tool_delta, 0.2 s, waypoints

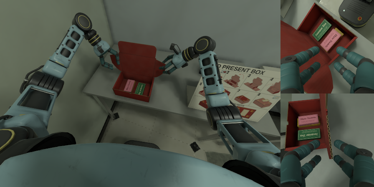R 144 401 438, -59 77 25, 38 -1 92, 26, tips 19 -21 131, 19 21 131, -19 21 131, -19 -21 131. L -154 381 444, 47 87 -17, -82 36 -45, 32, tips 19 25 130, 19 -23 130, -19 -22 130, -19 22 130. Base. Head 8 58. Camera 1371, 0 85 53, 100 0 0

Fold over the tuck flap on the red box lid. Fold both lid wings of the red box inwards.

R500499513500500501501t500500500i500500500m500500499r500500499 L497476446519516469501t500499501i500499501m500498501r500502501 B499500500
